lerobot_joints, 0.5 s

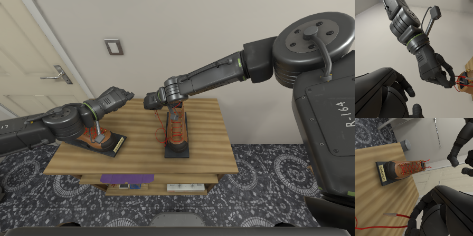R joints 112 7 -127 96 65 -17 14, 534 102 299, 50 0 -87, -1 100 -1, 0, tips 15 32 91, 16 44 92, 6 37 54, -9 35 48, -18 35 44. L joints 105 79 -119 137 -6 -25 56, 495 190 384, 77 -6 -64, -36 79 -50, 7, tips 15 -26 91, 15 -53 92, 5 -37 62, -8 -34 56, -18 -33 50. Torso joints 853. Base. Head 0 50. Camera 131 2 719, 64 0 -77, 0 -100 0
{"right_j1.pos": 112.3, "right_j2.pos": 7.5, "right_j3.pos": -127.2, "right_j4.pos": 96.0, "right_j5.pos": 64.9, "right_j6.pos": -16.7, "right_j7.pos": 14.3, "right_grip.pos": 0, "right_thumb_x.pos": 14.5, "right_thumb_y.pos": 32.5, "right_thumb_z.pos": 91.2, "right_index_x.pos": 15.8, "right_index_y.pos": 43.5, "right_index_z.pos": 92.1, "right_middle_x.pos": 5.8, "right_middle_y.pos": 37.0, "right_middle_z.pos": 54.3, "right_ring_x.pos": -8.5, "right_ring_y.pos": 35.4, "right_ring_z.pos": 48.1, "right_little_x.pos": -18.2, "right_little_y.pos": 34.7, "right_little_z.pos": 43.8, "left_j1.pos": 105.2, "left_j2.pos": 79.3, "left_j3.pos": -119.4, "left_j4.pos": 136.8, "left_j5.pos": -5.8, "left_j6.pos": -25.1, "left_j7.pos": 55.9, "left_grip.pos": 8, "left_thumb_x.pos": 14.5, "left_thumb_y.pos": -25.7, "left_thumb_z.pos": 90.9, "left_index_x.pos": 14.9, "left_index_y.pos": -53.0, "left_index_z.pos": 91.6, "left_middle_x.pos": 5.2, "left_middle_y.pos": -37.0, "left_middle_z.pos": 62.1, "left_ring_x.pos": -8.4, "left_ring_y.pos": -34.1, "left_ring_z.pos": 55.5, "left_little_x.pos": -18.0, "left_little_y.pos": -32.6, "left_little_z.pos": 50.3, "t1.pos": 853.1, "forward.pos": 0.0, "left.pos": 0.0, "turn_left.pos": 0.0, "pan.pos": 0.1, "tilt.pos": 50.1}

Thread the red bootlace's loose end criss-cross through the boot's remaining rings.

{"right_j1.pos": 104.0, "right_j2.pos": 7.1, "right_j3.pos": -116.5, "right_j4.pos": 79.2, "right_j5.pos": 116.9, "right_j6.pos": -35.1, "right_j7.pos": -29.0, "right_grip.pos": 0, "right_thumb_x.pos": 15.4, "right_thumb_y.pos": 38.5, "right_thumb_z.pos": 88.0, "right_index_x.pos": 16.7, "right_index_y.pos": 37.7, "right_index_z.pos": 88.5, "right_middle_x.pos": 5.8, "right_middle_y.pos": 36.9, "right_middle_z.pos": 54.8, "right_ring_x.pos": -8.6, "right_ring_y.pos": 35.5, "right_ring_z.pos": 47.9, "right_little_x.pos": -17.9, "right_little_y.pos": 34.3, "right_little_z.pos": 44.2, "left_j1.pos": 94.2, "left_j2.pos": 73.7, "left_j3.pos": -120.8, "left_j4.pos": 136.9, "left_j5.pos": -27.6, "left_j6.pos": -34.0, "left_j7.pos": 49.3, "left_grip.pos": 8, "left_thumb_x.pos": 14.6, "left_thumb_y.pos": -26.1, "left_thumb_z.pos": 90.6, "left_index_x.pos": 14.4, "left_index_y.pos": -53.1, "left_index_z.pos": 91.5, "left_middle_x.pos": 5.1, "left_middle_y.pos": -37.1, "left_middle_z.pos": 61.7, "left_ring_x.pos": -8.4, "left_ring_y.pos": -34.2, "left_ring_z.pos": 55.7, "left_little_x.pos": -17.5, "left_little_y.pos": -32.6, "left_little_z.pos": 49.9, "t1.pos": 852.8, "forward.pos": 0.0, "left.pos": -0.1, "turn_left.pos": 0.0, "pan.pos": 0.0, "tilt.pos": 50.0}
